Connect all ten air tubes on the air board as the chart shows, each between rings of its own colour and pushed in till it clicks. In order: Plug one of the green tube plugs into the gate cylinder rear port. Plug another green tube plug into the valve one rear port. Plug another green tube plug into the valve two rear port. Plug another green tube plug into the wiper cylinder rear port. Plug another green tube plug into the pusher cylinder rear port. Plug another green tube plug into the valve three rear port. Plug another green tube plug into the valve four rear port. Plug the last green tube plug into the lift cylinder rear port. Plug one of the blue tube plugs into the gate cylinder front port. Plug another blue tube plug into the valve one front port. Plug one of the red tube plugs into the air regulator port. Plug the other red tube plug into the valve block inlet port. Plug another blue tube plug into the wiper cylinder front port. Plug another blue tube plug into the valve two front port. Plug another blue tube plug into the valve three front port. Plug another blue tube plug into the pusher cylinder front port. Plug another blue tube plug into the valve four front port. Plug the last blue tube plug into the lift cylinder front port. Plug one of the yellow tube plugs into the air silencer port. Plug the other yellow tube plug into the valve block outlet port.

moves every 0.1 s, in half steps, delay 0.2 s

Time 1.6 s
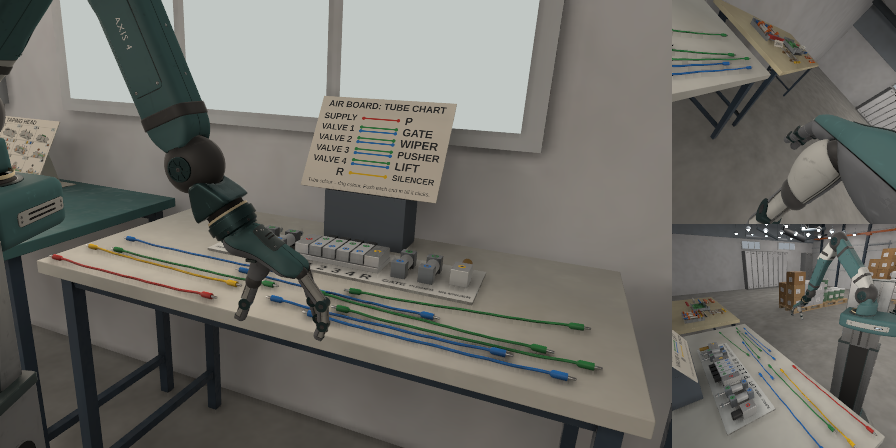C517 R482585407500600500596500471096t515488623i521606624m504606625e412455425

hold
Rm500498500
Ri498500500m500481499
Ri496500500m500456485
Ri495500500m501445462
Rm502459456
Ri498500500m502482469
Rm501496487
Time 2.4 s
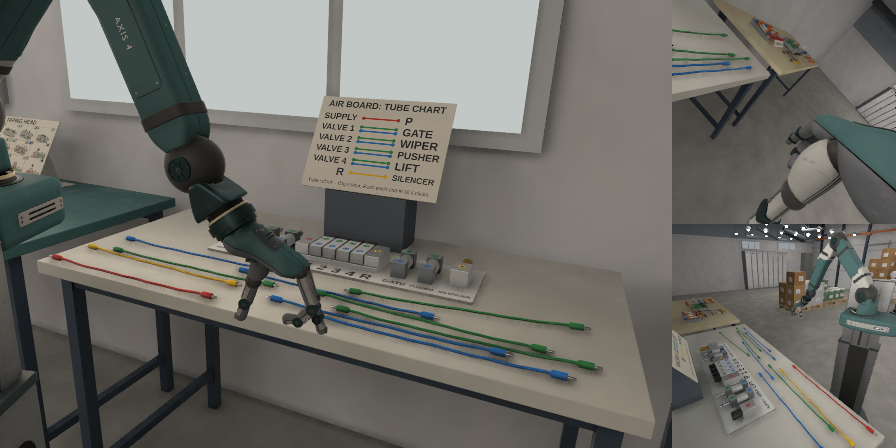C517 R482585407500600500596500471073t515488623i516605624m505548591e412455425

Rm500499494
Rt500501500i499499500m500500495
R512474496489488498500t500511501i499489501
R531434488474468496500t500514501
R542428485463456496500t500514499i500486496
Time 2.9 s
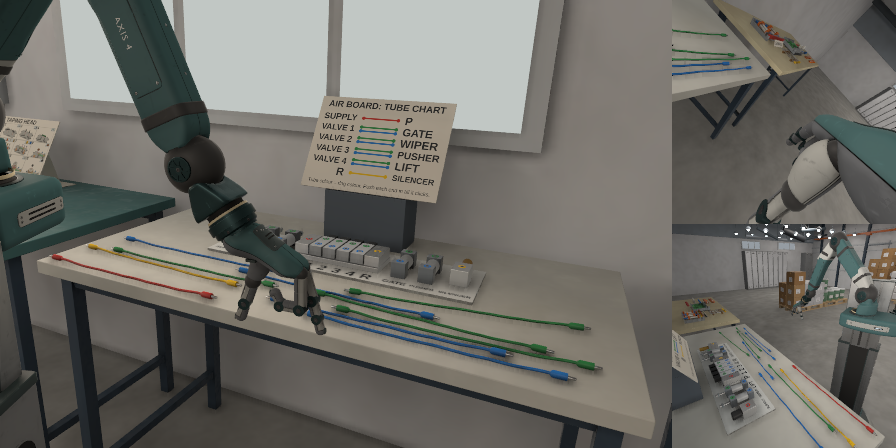C517 R483583407501600497597499474066t515491624i515601625m506544575e411454425

R546454486458452496500t500511493i500487489
R537482489469464498500t500513485i501486483
R517496494t500510485i501489487
Rt501511489i502490493
R497498501500500500500t501512495i501490499
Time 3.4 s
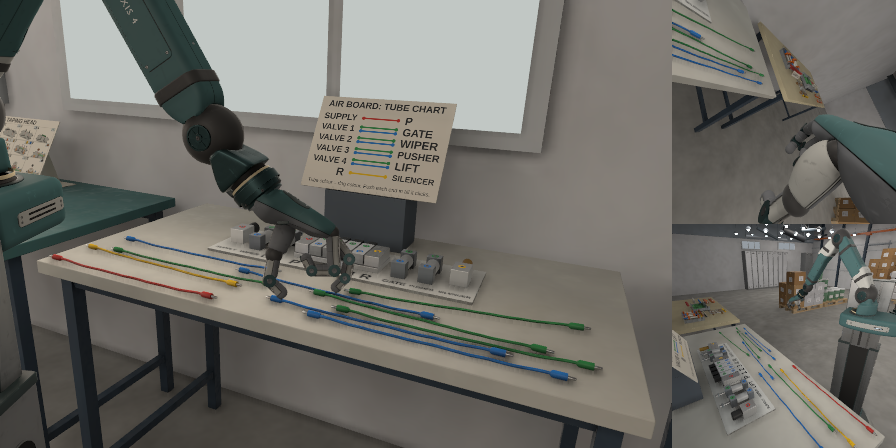C517 R493572402508595470600494508030t516515610i516576608m506544574e408452427

Ri501489500
Rt501510499i500495500
R500502500t500503500i500499499
R500510500t500500499i501495498m500500499e500510500
R500522500t500499500i500498500m500500501e500522500
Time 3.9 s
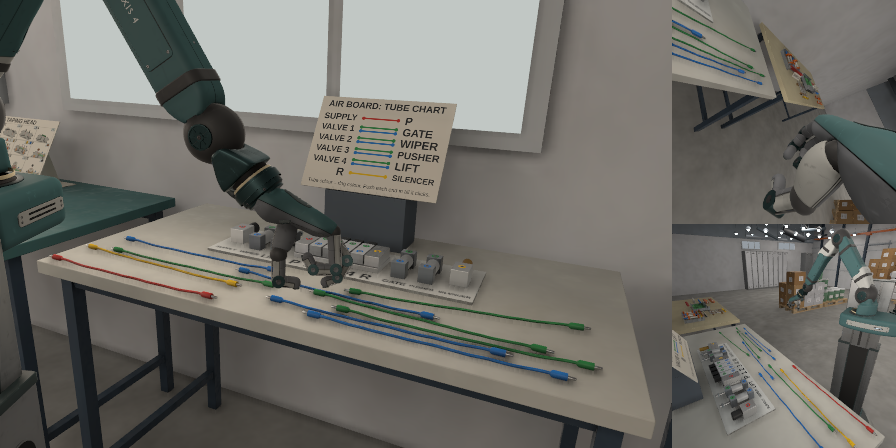C517 R492572403508595470600494508012t517528607i517567608m506544574e408452427

R500534500t501502500m500500501e500534500
R500544500t500501500i500498500m500500501e503542499
R500554500t501508497i502491497m500500497e508548498
R500550500t500500499i500499500m500500499e505544499
R500542500t501505499i501497499m500500499e500540500
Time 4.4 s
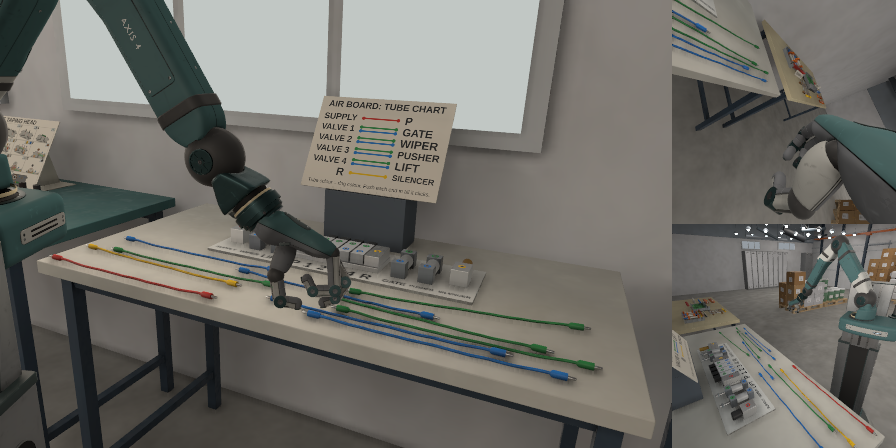C517 R492582402508595470600494508008t517529606i518561607m506544574e409462427

R497538501t500498502i499505502m500500502e497540501
R497538501e497540501
R500538500e500540500
R502540501t500499500e500540500
R500542500e500542500
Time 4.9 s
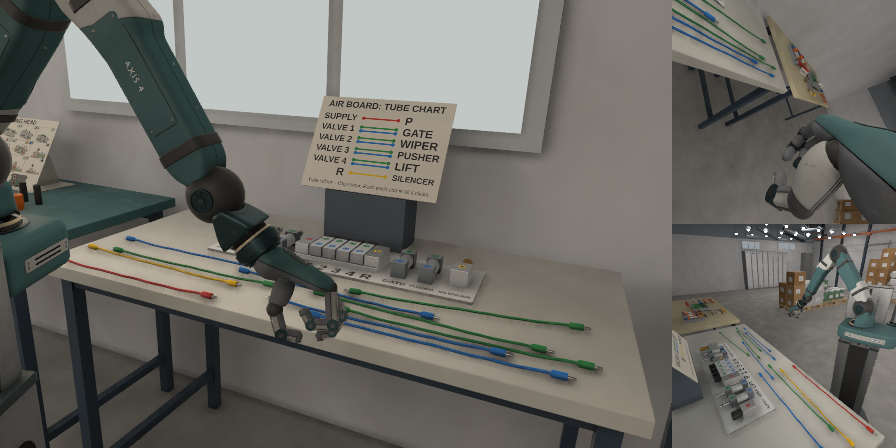C517 R492593402508595470600494508008t518530607i518564608m506543574e409473427

R500540500e500542500
R500538500e500540500
R500538500e500540500
R500534500e497538501
R500522500e492530502
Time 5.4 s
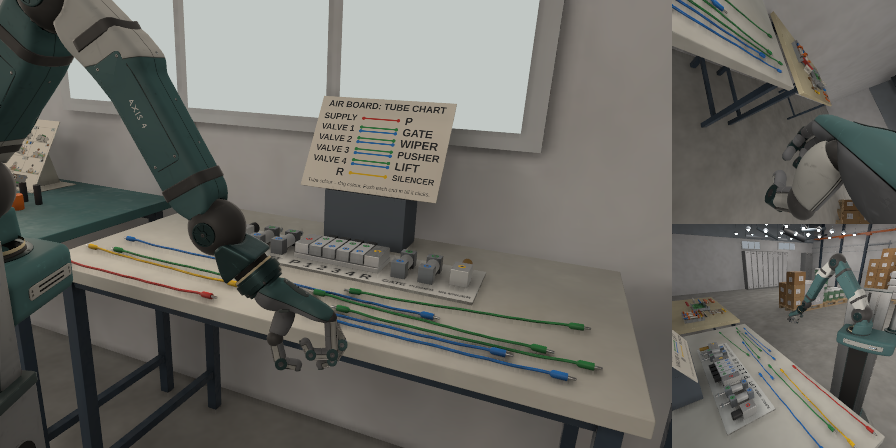C517 R492605403508595470600494508008t518530606i518564608m506543574e409484427

R500510500e493516503
hold
hold
hold
hold
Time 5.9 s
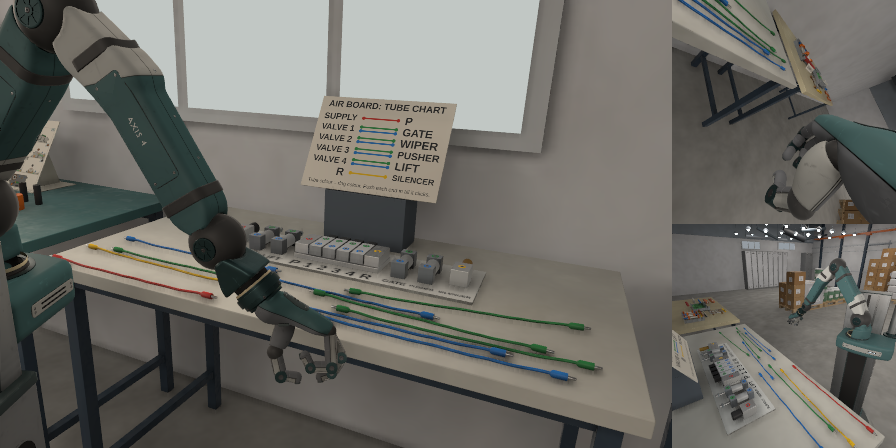C517 R492607402508595470600494508008t518530606i518564608m506543574e408488427

hold
B501500504
B504500511
B506500520
B509500528
R499500502 B511500535
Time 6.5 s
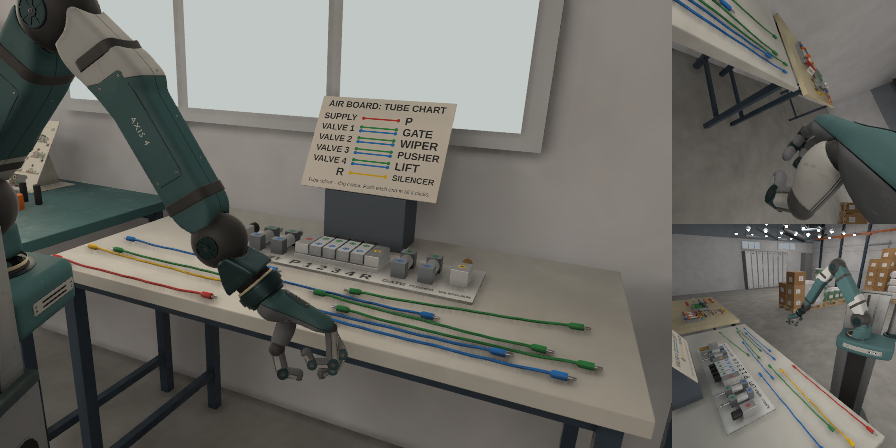C517 R493607410509595471599494512008t518530606i518564608m506543574e408488430

B514501542
B516501549
B518501555
B519501561
B521501566
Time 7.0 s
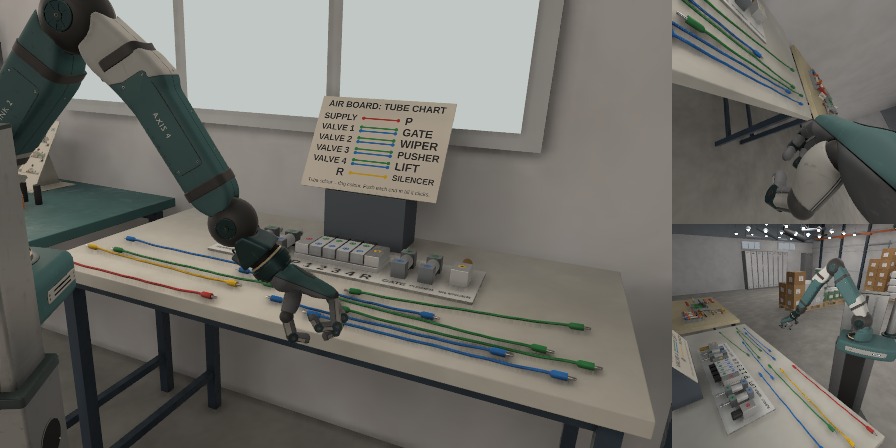C517 R494607443514595473595494529008t518530606i518564608m506543574e407488446

R499500502 B523502570
B524502575
B525502577
R500500500 B526502579
B527502581
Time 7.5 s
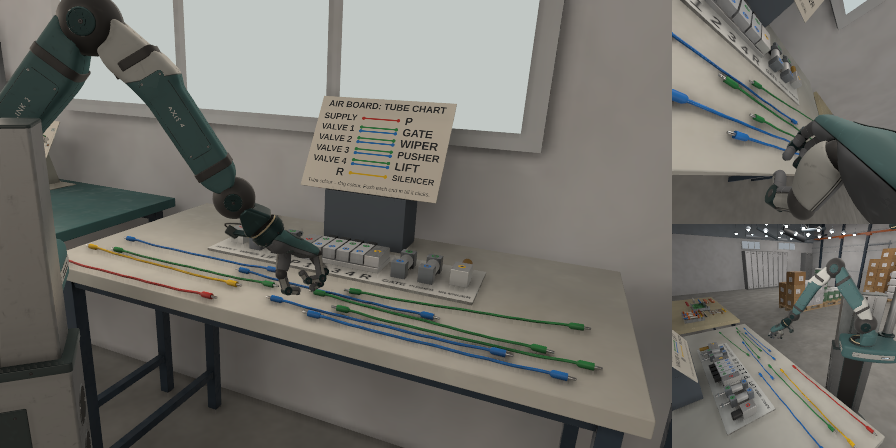C517 R483607492521595478583494555008t518530606i518564608m506543574e398488471

B527502583
B526502582
B526502582
B526502580
B525502578
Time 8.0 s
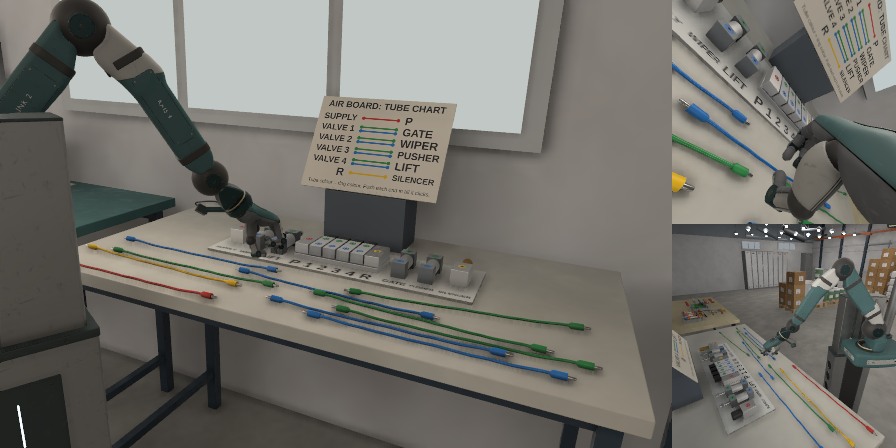C517 R455608542527595486562494578008t518530606i518564608m506543574e381488495

B524502575
B523502571
B522502566
B520502561
B518501556
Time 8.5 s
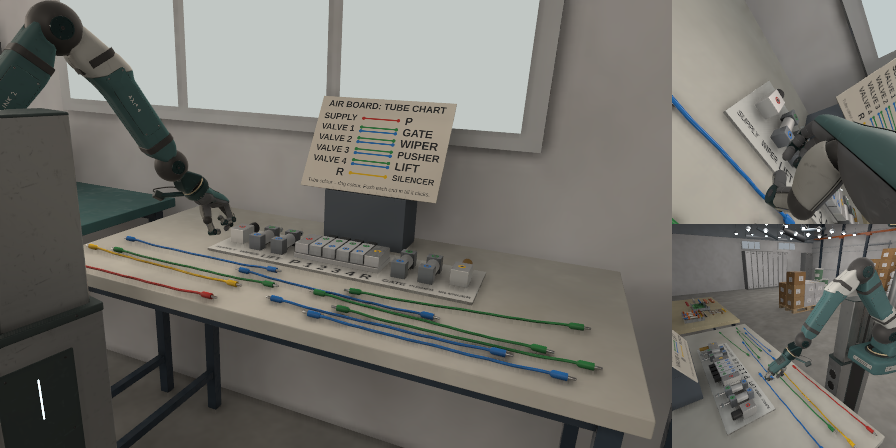C517 R422608574530595493541494591008t518530606i518564608m506543574e360488511

B516501549
B514501543
R500500500 B512501537
B509501529
B506501521
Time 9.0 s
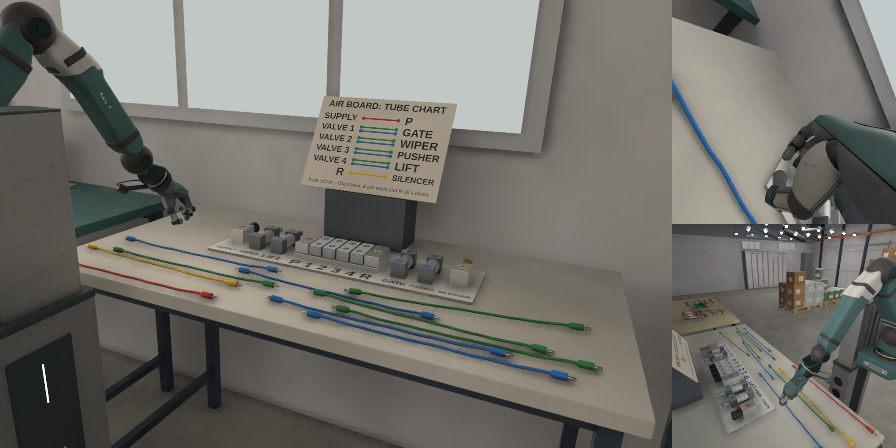C517 R394607591531595498524494597008t518530606i518564608m506543574e345488519

B504501513
R503500499
B497501500
B491501496
B485501495
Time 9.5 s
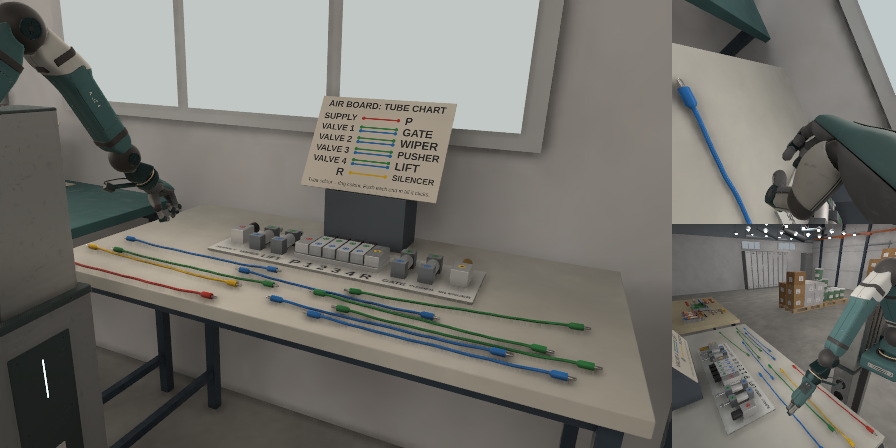C517 R389607593531595499521494598008t518530606i518564608m506543574e342488520

B478501494
B472501492
B467501491
B461501488
B456501486
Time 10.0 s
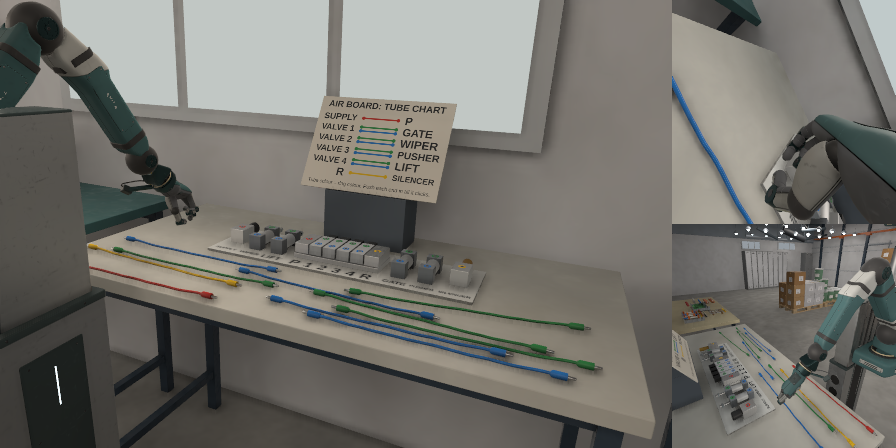C517 R409608585531595498525494597008t518530606i518564608m506543574e356488514

B451501483
B446501481
B442501479
B438501476
B435501474
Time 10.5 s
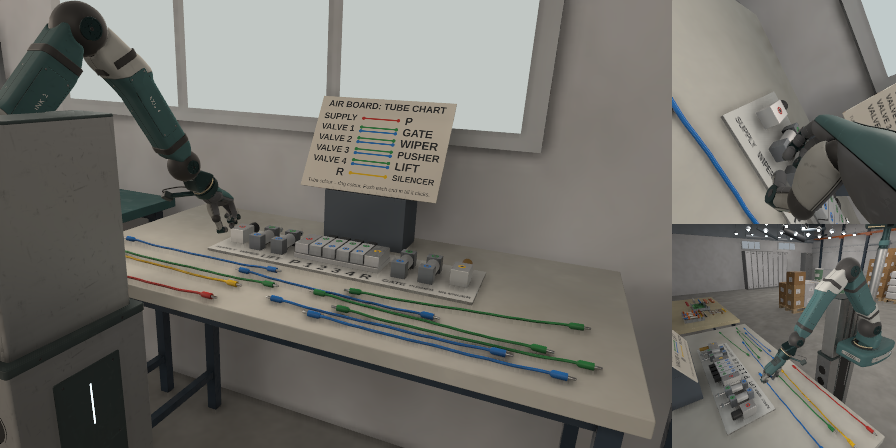C517 R441608569531595496532494594008t518530606i518564608m506543574e384488502

B433501473
B431501471
B429501469
B428501468
B427502468
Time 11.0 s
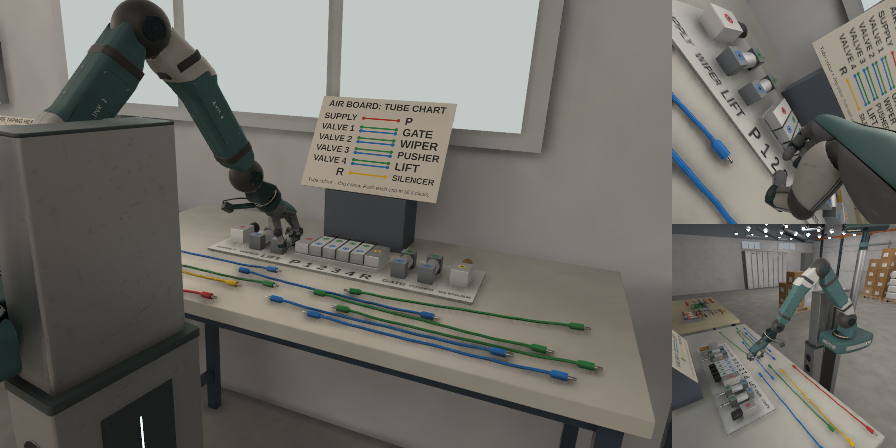C517 R489608539530595492544494590008t518530606i518564608m506543574e422488481

B427502467
R501498498 B428502468
B429502469
B431502470
R501500498 B433501471
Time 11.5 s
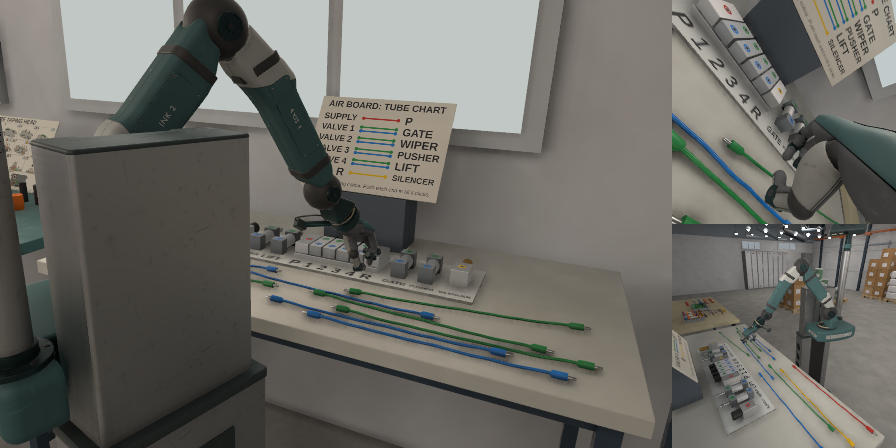C517 R533607503528595488554494584008t518530606i518564608m506543574e458488454

B436501472
B439501471
B443501473
B447501475
B451501478
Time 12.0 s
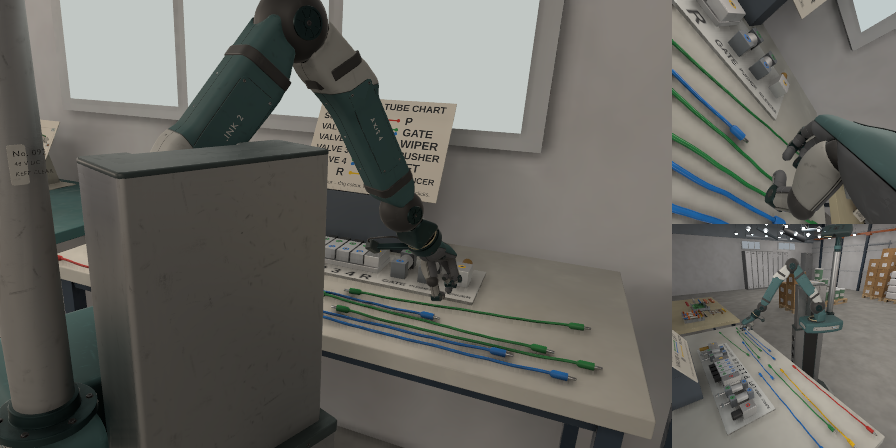C517 R563607472527595486562494578008t518530606i518564608m506543574e487488427

B456501480
B462501483
R497500501 B467501486
B473500489
B479500492
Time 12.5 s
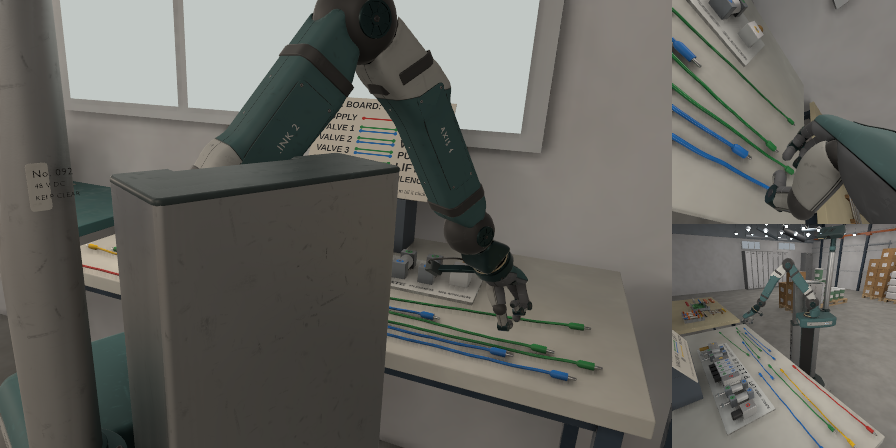C517 R585607445526595484568494573008t518530606i518564608m506543574e505488408

R499500502 B485500493
B492500495
hold
hold
hold
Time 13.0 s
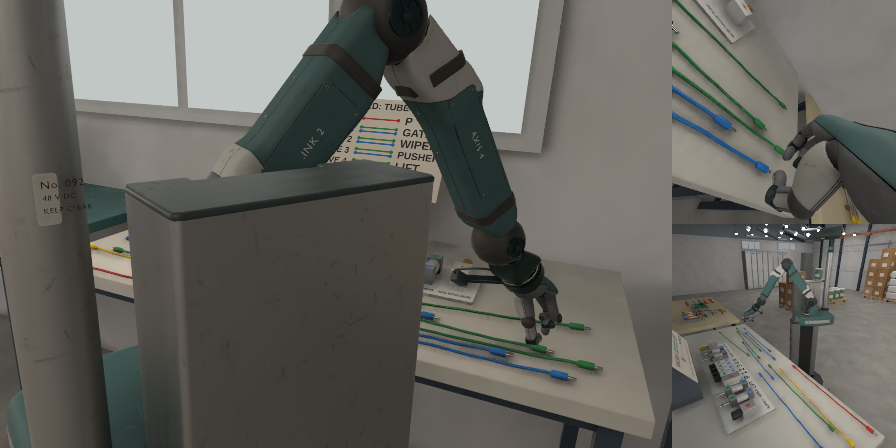C517 R589608440526595483569494572008t518530606i518564608m506543574e510488402

hold
R517504506494492494500 B500500500
R538508514489484487500
R556514520484478481500
R567520521480474479500
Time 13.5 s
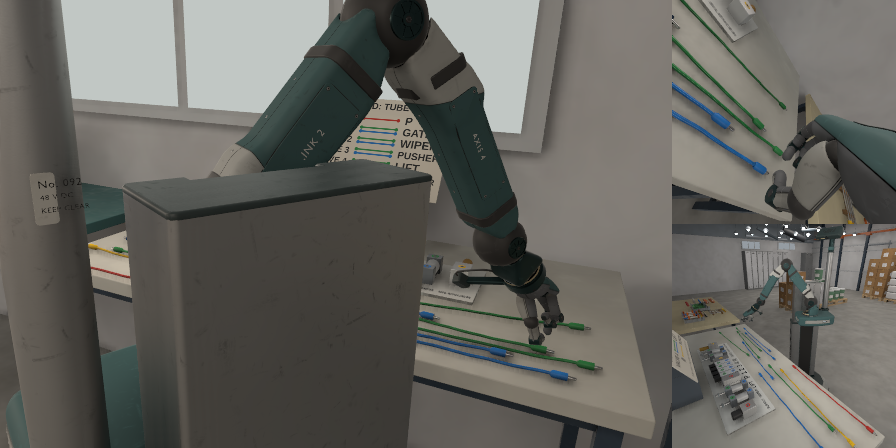C517 R594608441531593481564494576009t518530606i518564608m506543574e513490403

R565530523478474478500
R560536520480476479500
R548532517484480481500
R535526512488486486500
R516514508493492491500
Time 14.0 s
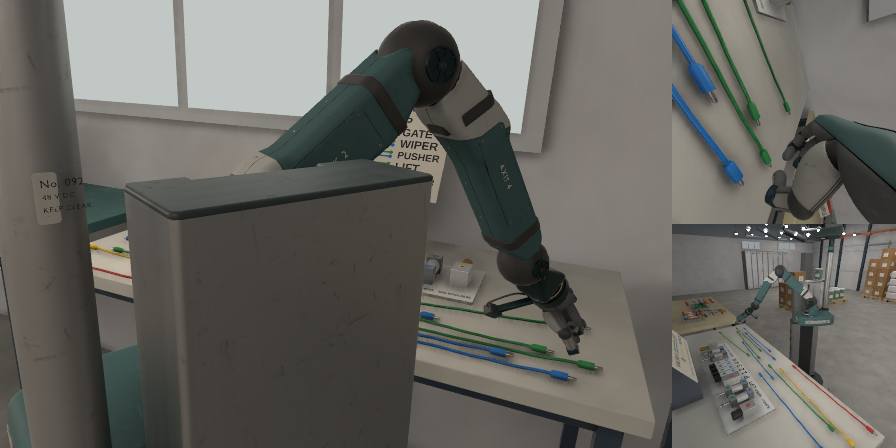C517 R611616446553581474545499589009t518530606i518564608m506544574e524502408

R503504502
hold
hold
R504508505
R510516511
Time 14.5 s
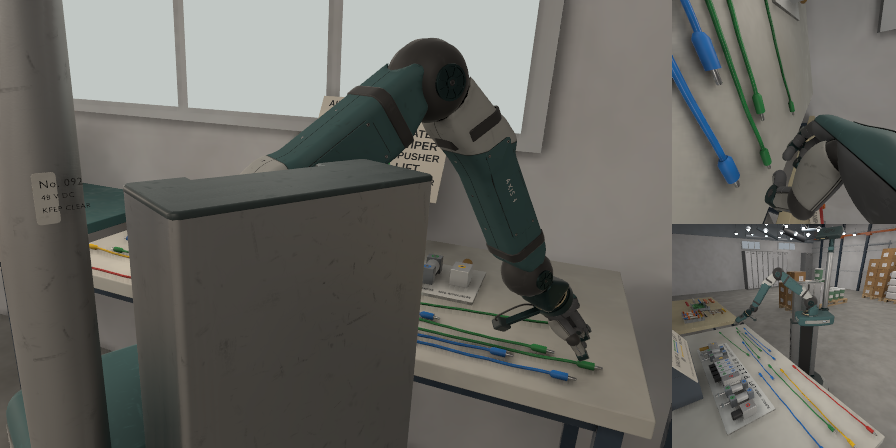C517 R613617447557578474541500591009t518530606i518564608m506544574e525504409

R513524513502500501500
R514528515
R512530514
R510530511
R506526506500500500500
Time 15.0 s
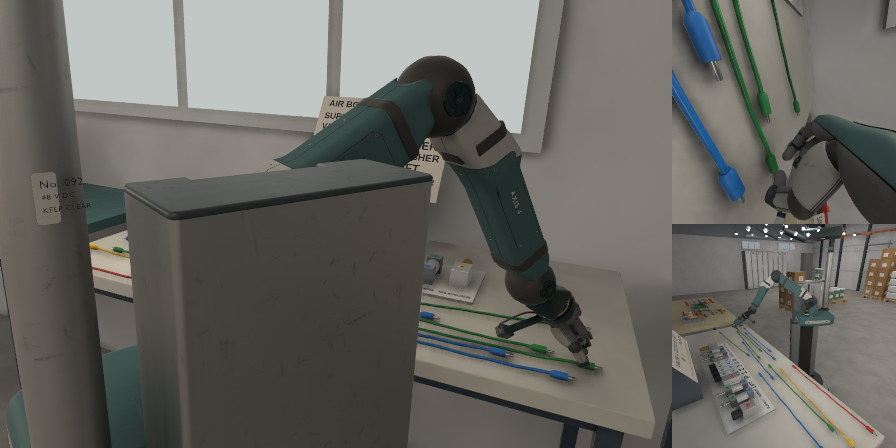C517 R617625450556579475541500591009t518530606i518564608m506544574e529511412

R501518503
R499508502
hold
R500504500499500502500
hold
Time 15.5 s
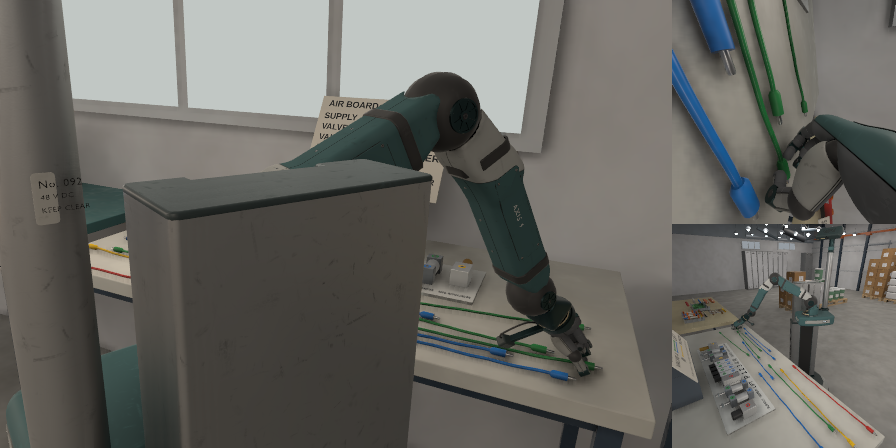C517 R617627451556579475541499591008t517530606i518564608m506544574e531514413

R498504499
Rt500505500i500496500
hold
Ri500495500
Ri501495500
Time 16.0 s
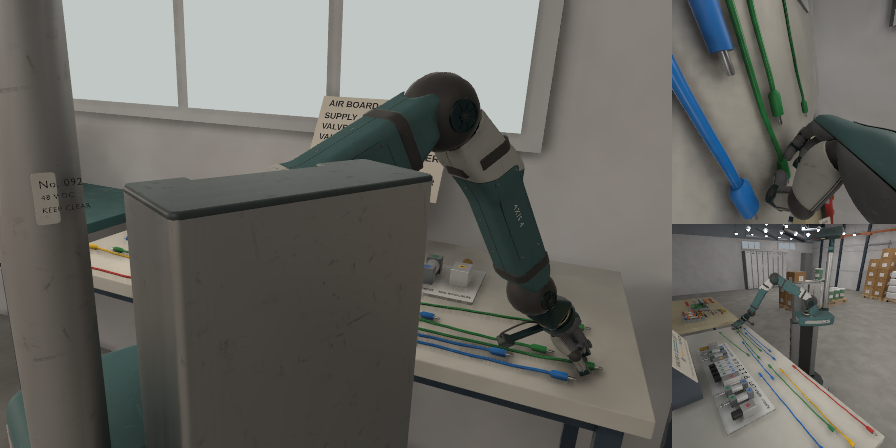C517 R617627451556579475541500591004t517533606i518561607m506543574e531514413

Rt501500499i501498499
Rt502507495i502492495m500500497
Rt502514492i503487492
Rt502515492i503485492m500500497
Rt502516492i501484492m500500497
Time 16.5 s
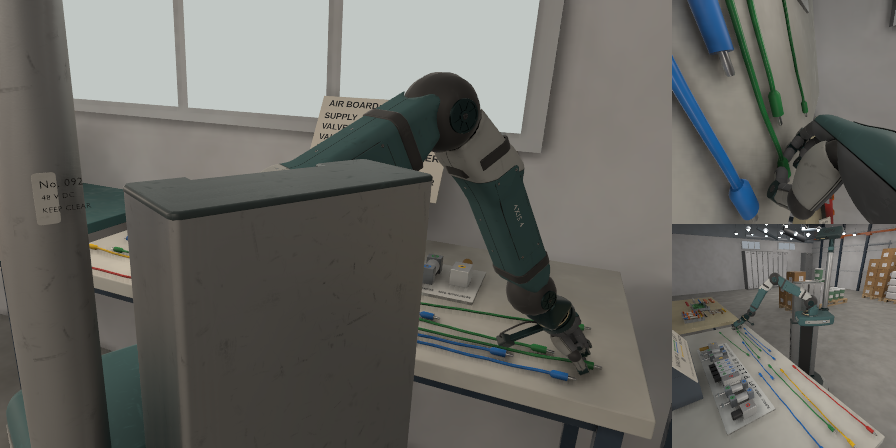C517 R618627451556579475541499591001t518535605i521559606m506544572e531514413

Rm500500497
Rt502514493i503486492m500500497
Rt502515492i503486492m500500497
Rt502516491i503485491m500500497
R501502498m500500497
R501490498m500500497
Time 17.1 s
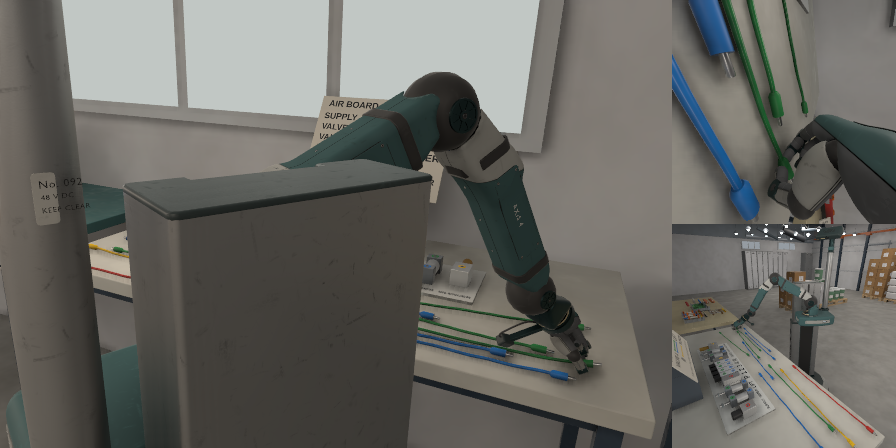C517 R617627451556579475541500591001t518535605i518558607m506544567e531514413

R498478499500500500500
R491464507506504501500t501514492i502486491m500501498
R484458519512508503500t501510495i501489494m500501498
R475462529517510506500t501506497i501493496
R468468537524512507500i501493496m500501499
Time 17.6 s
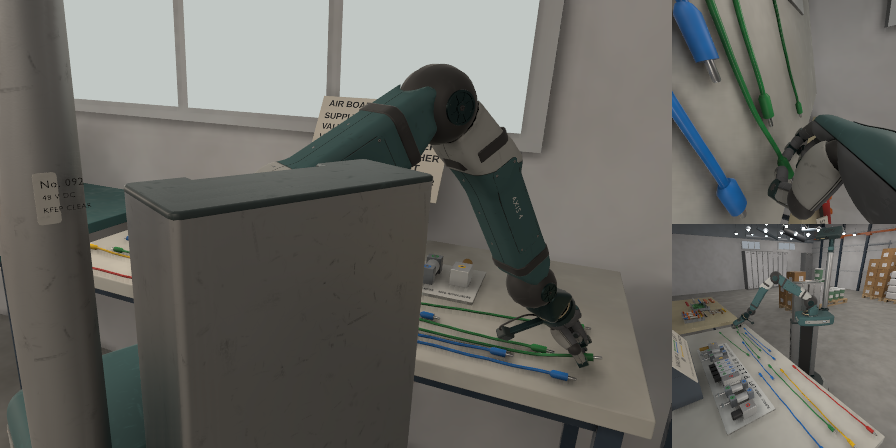C517 R616622452554580476543497590001t518535605i519558607m506544563e528509412

R465468542527514509500
R462468545531514511500
R457470551532516512500
R455470555534516513500t501507497i502492496
R451468559537516515500
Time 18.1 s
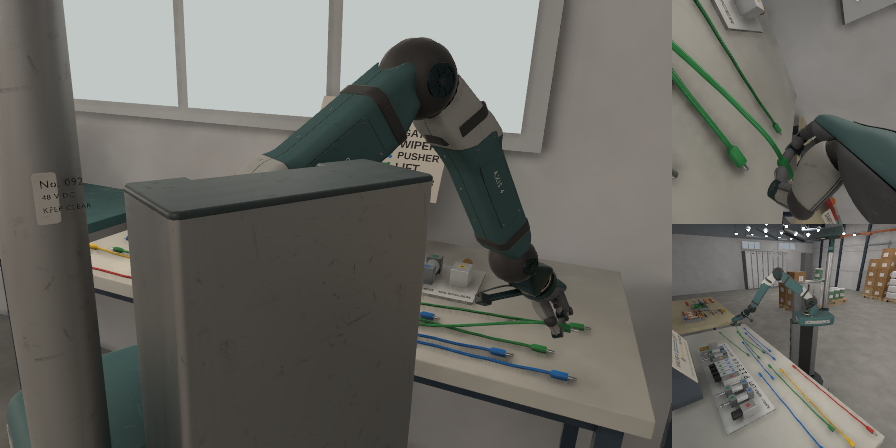C517 R605612465544589493556478580002t518535605i518558607m506545562e521502414

R448468562539516517500t501509496i502490495m500500501
R444468566541516520500t501511495i501489493
R439470571542516523500t501513494i501487492
R436470576544514524500t502515493i502486491
R434474579546514525500t502516491i503485490
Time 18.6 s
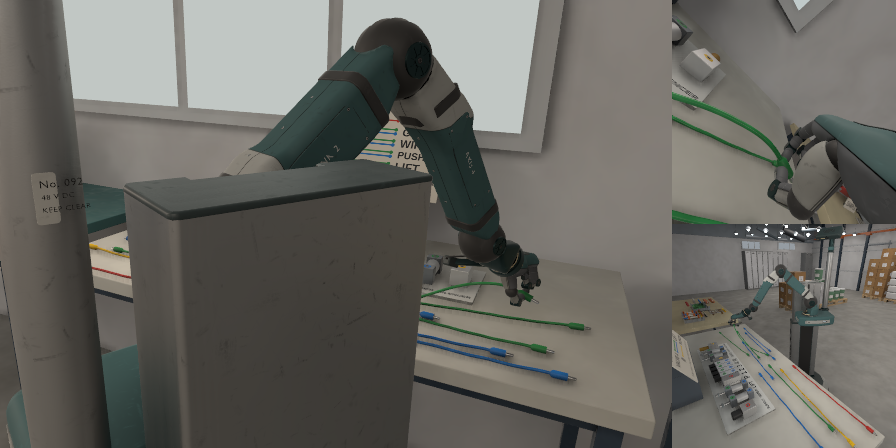C517 R592605481531593519571464561002t518535605i518558607m506545563e513497417

R432476583544512529500i500484489
R429478588543510530500
R425482590544508531500t503515492
R421488593543506533500
R420494594540504534500
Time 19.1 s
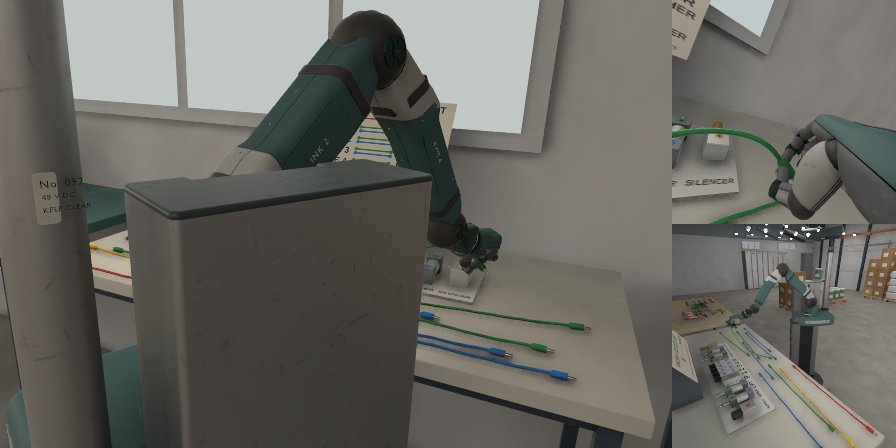C517 R571597507510582557587466535001t517536605i519558607m506545563e506497424

R421498597536502533500
R422502598533500534500
R428506601533500534500
R437510605530500535500
R451516606526500530500
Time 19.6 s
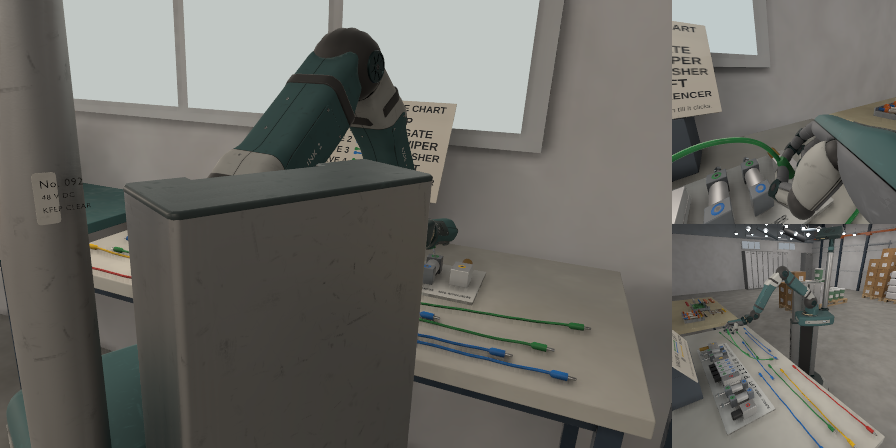C517 R552596531491561579596483524001t517536605i519558607m506545563e500504436

R481524601516500519500
R512530593508500510500
R529532583504500505500
R535530570
R531522549
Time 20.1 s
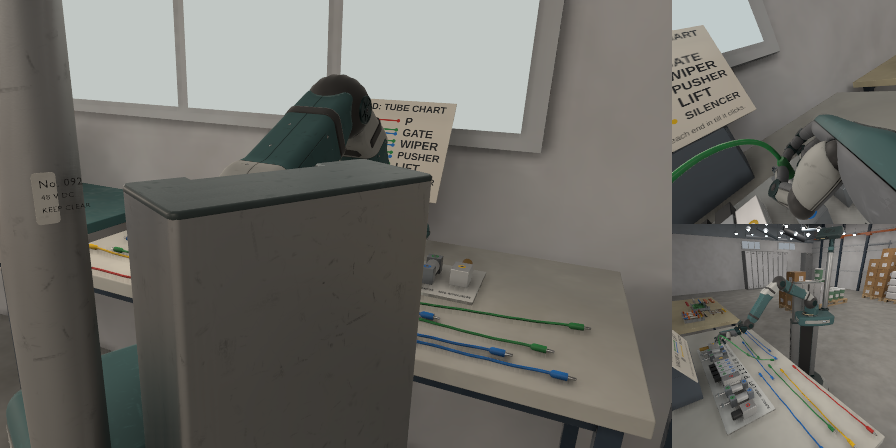C517 R546601559480544587597499523001t517536605i519558607m506545563e501522449

R524512531
R515506514
Rt503513493i503486490
Rt503509496i502489493m500500499
Rt502505499i501493496
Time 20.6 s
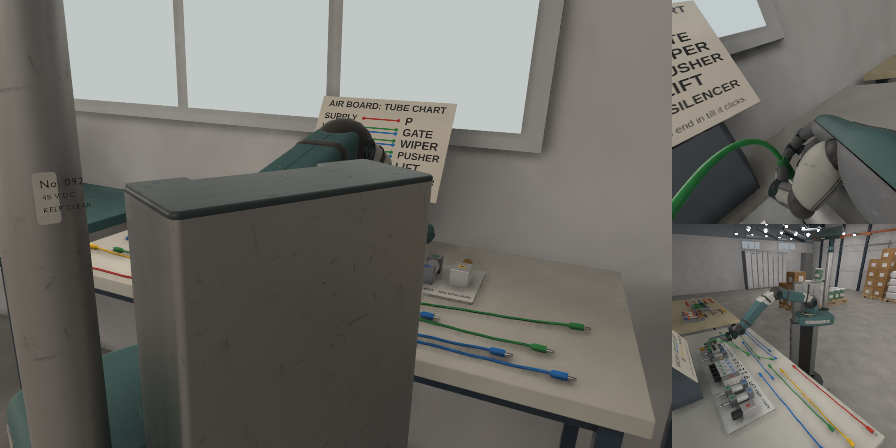C517 R551606570480544588597499523001t517536605i519558607m506545563e502533453

hold
Rt501506498
hold
hold
hold
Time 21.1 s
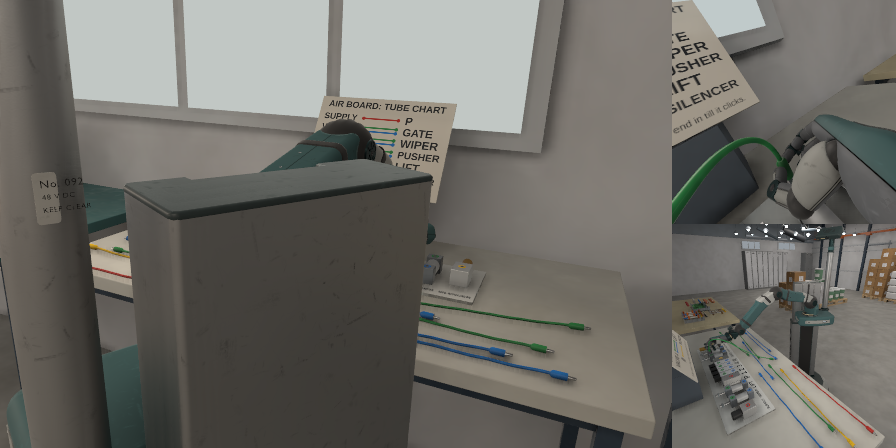C517 R551606569480544588597499523002t518534606i518558607m506545562e502532453

hold
R499508497
R499516495
R500518496
R501518498
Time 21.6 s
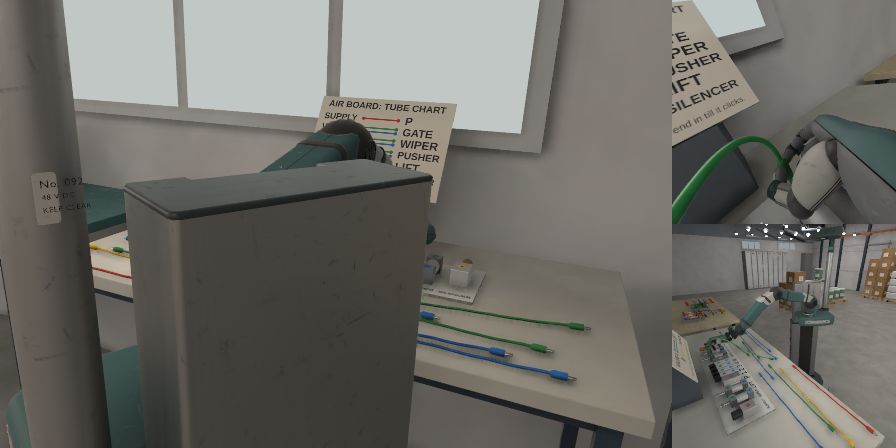C517 R551607569480544588597499523002t518534606i518558607m506545562e503533453

R501514498
R501512498499500502500
Rm500500501
Rt500509496i502491495
Rt500511495i502490494
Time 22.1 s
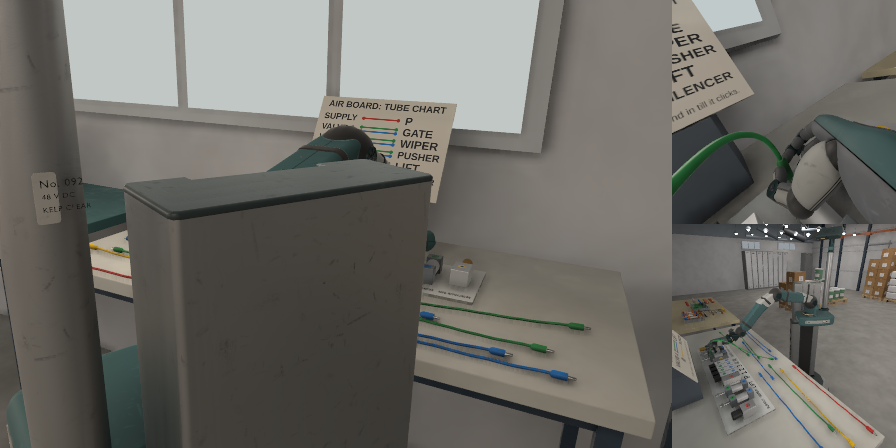C517 R552610568480544588597499523002t519534606i518558607m506545562e503535453

Rt501513494i503488493
Rt501515492i503486490
R500508500t501516491i501484489
R502512501501500498500
R500520500502498497500i501485490
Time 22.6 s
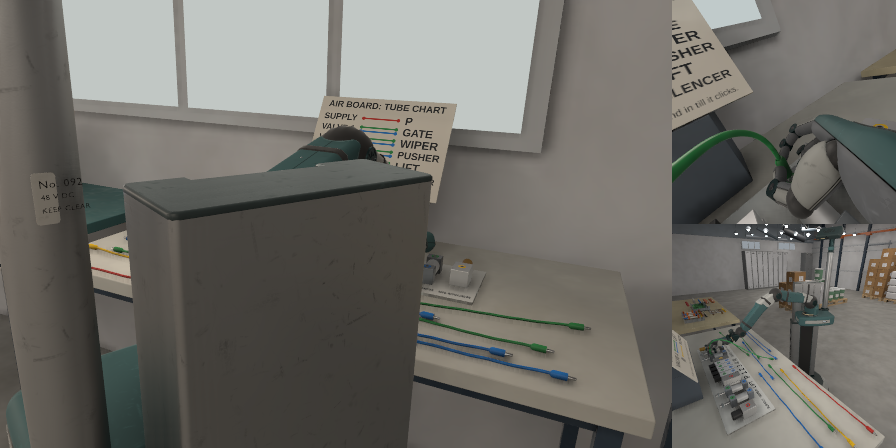C517 R551611568480544588597499523001t519535606i521557607m506545563e503535453

R498522499500498496500
R498526499499498497500
R498530499499500497500
R498526499
hold
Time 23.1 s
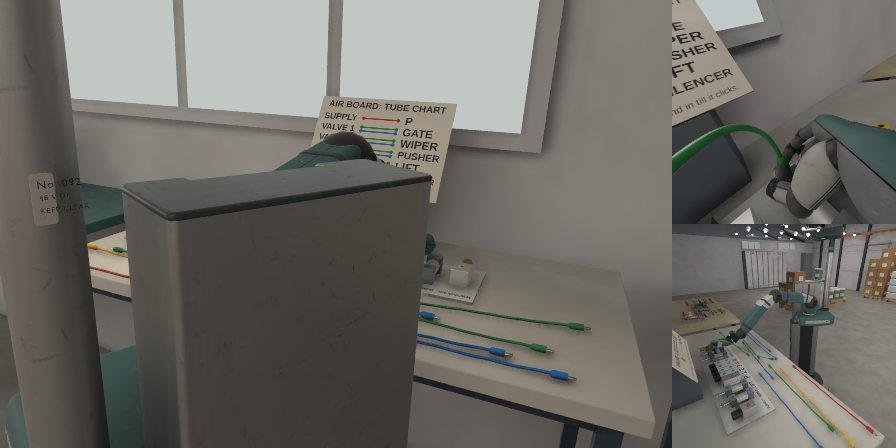C517 R552613568481543588597495523001t520535605i519558607m506545563e503539454

R498514499
R498506499
R498500499
R498494499
R498494499
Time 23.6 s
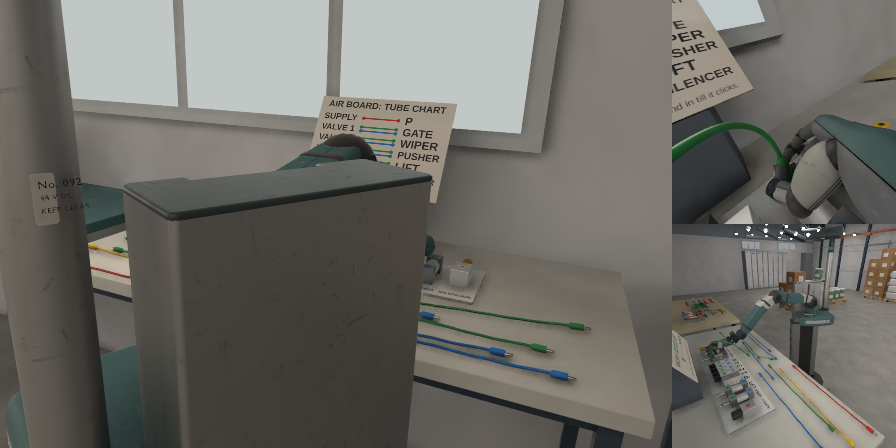C517 R551613568481544588597495524001t520535605i519558607m506545563e503538454

Rt500514493i503486490
R500496500500500500500i503485489
Rt501515492i504484489
Rt501512494i503488492
Rt500504498i501495497
R500500500t500499500i500501500
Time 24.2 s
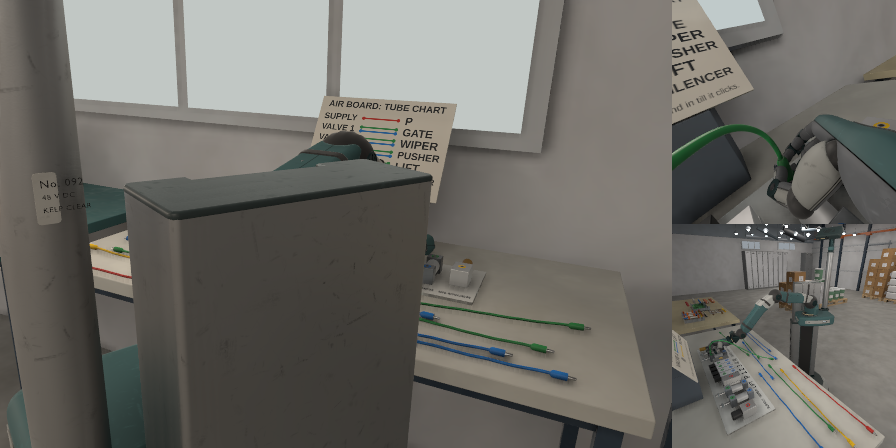C517 R551613568481544588597495524001t519535606i518558607m506545563e503537454

Rt500497500i499503500
R499500497t500496500i499505500
R501500487
R504498474500502500500
R504490463500504500500i500501500m500499505
